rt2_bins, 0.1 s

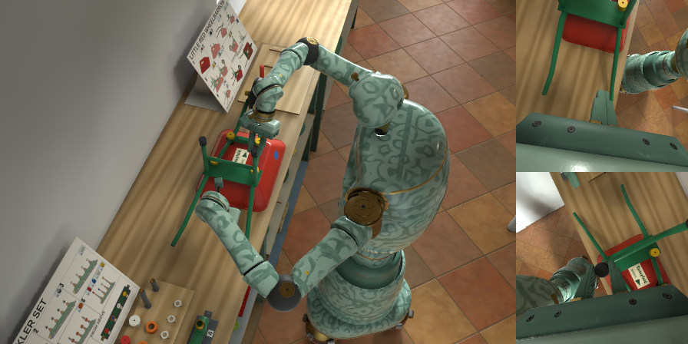R 448 61 1118, 9 36 -93, 97 -23 0, 24. L 471 285 1045, 0 -42 -91, -100 -2 1, 0. Base. Camera 140 1039 2391, 17 -57 -80, -96 -29 0

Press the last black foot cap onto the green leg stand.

0 128 128 128 128 128 128 167 132 112 134 124 145 157 176 128 128 128
